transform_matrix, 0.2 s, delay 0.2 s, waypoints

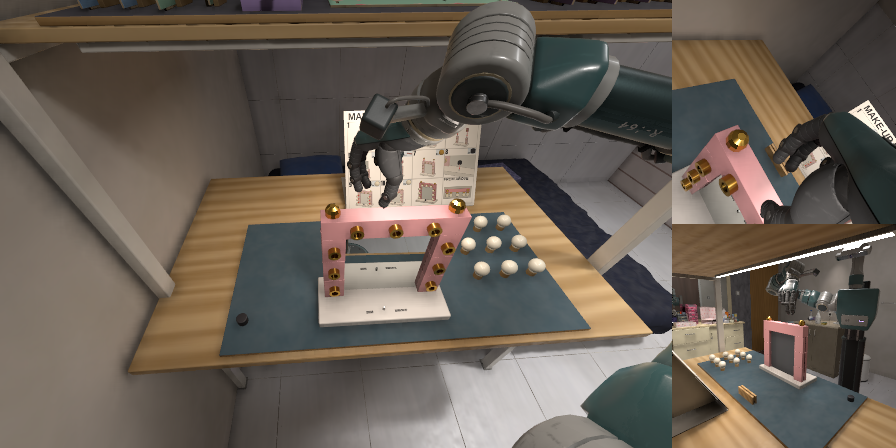R 439 -182 327, 0 0 -100, 96 28 0, 37, tips 15 21 124, 24 73 126, 6 72 125, -10 40 66, -22 39 60. Base. Head -17 45. Camera 131 -26 592, 68 -21 -71, -29 -96 0
matrix: -0.285 0.959 -0.002 0.439 0.959 0.285 -0.001 -0.182 0.000 -0.002 -1.000 0.327; gripper: 0.037; thumb: 0.015 0.021 0.124; index: 0.024 0.073 0.126; middle: 0.006 0.072 0.125; ring: -0.010 0.040 0.066; little: -0.022 0.039 0.060
base: 0.000 0.000 0.000
head: -0.299 0.780

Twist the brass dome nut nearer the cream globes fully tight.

thumb: 0.016 0.020 0.124; index: 0.024 0.072 0.126; little: -0.021 0.039 0.059
base: -0.030 -0.079 0.000
